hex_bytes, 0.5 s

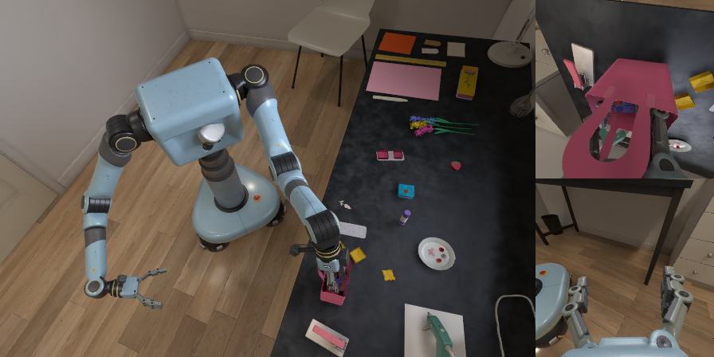R -519 1106 280, 95 30 5, 8 -8 -99, 104. L 84 886 223, 16 93 -32, 30 27 92, 35. Camera 1724, -10 83 55, 99 12 0

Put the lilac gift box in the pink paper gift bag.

8008007FF80080080000084A86F9757F595A7CFB0D
